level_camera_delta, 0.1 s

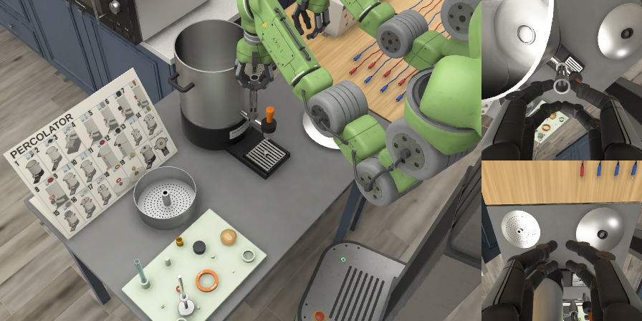R 217 986 1217, 0 100 0, 75 0 -67, 12, tips 19 -14 146, 18 14 147, -18 14 147, -18 -14 146. L 44 941 946, 0 100 0, 100 0 -6, 19, tips 19 18 147, 18 -18 146, -18 -6 142, -18 6 142. Base. Camera 1256, 1 81 59, 100 -1 0

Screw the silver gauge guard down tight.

R500500500t500500500i500500500m500500500 L501500500500495500501t499501500i500499500m500499500r500501500 B500500500
